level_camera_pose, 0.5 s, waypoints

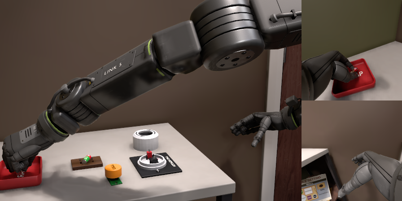R 251 378 1019, -77 60 -23, -37 -12 92, 81, tips 13 -10 103, 18 89 104, 3 90 105, -11 90 102, -24 88 86. L -271 326 721, -27 90 34, 91 12 41, 2, tips 14 -30 105, 13 -52 106, 6 -38 53, -9 -36 47, -18 -35 43. Base. Camera 1207, 0 26 97, 100 2 0
R563595505423560477463488592081t500500500i500500500m500500500r500500500l500500500 L432582430473590534591512541002t500500500i500500500m500500500r500500500l500500500 B500500500

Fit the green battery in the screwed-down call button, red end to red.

L436574432474592530591514538010t500506500i499496500m500501505r500502505l500502504
